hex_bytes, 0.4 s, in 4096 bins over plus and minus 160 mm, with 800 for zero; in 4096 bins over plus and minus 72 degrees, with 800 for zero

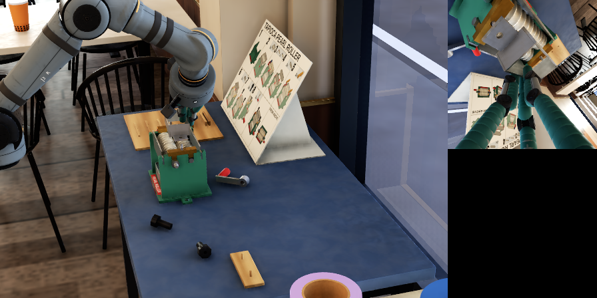R -112 699 1642, -13 77 62, -98 -2 -17, 8. Base. Camera 880, -2 43 90, 100 4 0

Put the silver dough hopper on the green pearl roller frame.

7FF8278437DD7DC7BBFFF800800800
